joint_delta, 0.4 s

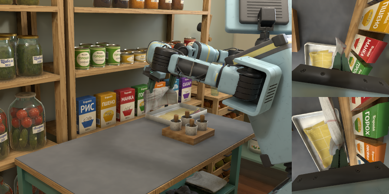R joints 118 16 -82 70 75 -89 -38, 653 -90 172, 26 0 -97, 97 0 26, 2. L joints 128 16 -100 70 -90 78 -36, 652 90 174, 26 0 -97, 97 -1 26, 2. Torso joints 395. Base. Camera -446 1388 575, 63 -73 -25, -75 -66 3

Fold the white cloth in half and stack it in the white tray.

R500500500501499499501498 L500501500502499500501501 B504456500
